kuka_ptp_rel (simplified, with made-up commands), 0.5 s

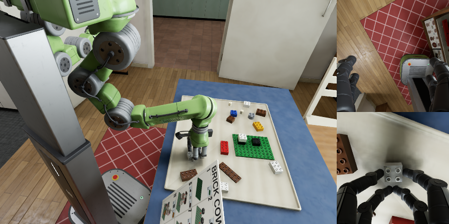R joints 61 -45 62 92 126 141 18, 211 -432 889, 0 0 -100, 69 72 0, 31, tips 18 -23 147, 18 25 146, -18 6 148, -18 -7 147. L joints 21 -11 88 33 124 143 -168, 490 359 997, 0 0 -100, 0 -100 0, 126, tips 18 74 147, 18 -74 147, -18 -74 147, -18 74 147. Torso joints 750. Base. Camera -299 -654 1580, 62 44 -65, 59 -81 1

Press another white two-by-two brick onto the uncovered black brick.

R: GRIP(9.9)
R: SET_thumb({thumb_x 0.0, thumb_y 31.1, thumb_z -16.7})
R: SET_index({index_x 0.0, index_y -42.0, index_z -25.5})
R: SET_middle({middle_x 0.0, middle_y -39.2, middle_z -33.7})
R: SET_ring({ring_x 0.0, ring_y 39.2, ring_z -32.5})
